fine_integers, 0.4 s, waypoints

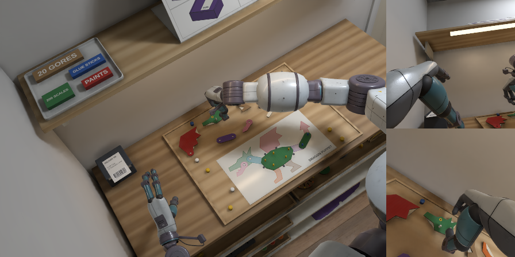R 827 -134 53, 0 0 -100, 98 -19 0, 28, tips 24 25 133, 25 92 135, 9 55 93. L 661 269 170, 74 -54 -40, -52 -9 -85, 119, tips 22 14 152, 30 -130 154, 6 -130 154. Base. Camera 26 432 1402, 50 -27 -83, -65 -74 -16
82651,-13438,5323,24195,19995,-39,2778,2429,2483,13325,2473,9151,13472,858,5452,9255,66074,26856,17030,-14890,18904,-15164,11900,2154,1359,15193,2991,-12964,15358,581,-13016,15447,0,0,0

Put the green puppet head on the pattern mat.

82728,-12674,4505,24171,19974,89,2812,2431,2460,13325,2468,9164,13457,861,5457,9224,66060,26830,17038,-14885,18907,-15168,11900,2154,1359,15193,2990,-12958,15360,581,-13010,15448,-1,-1,2
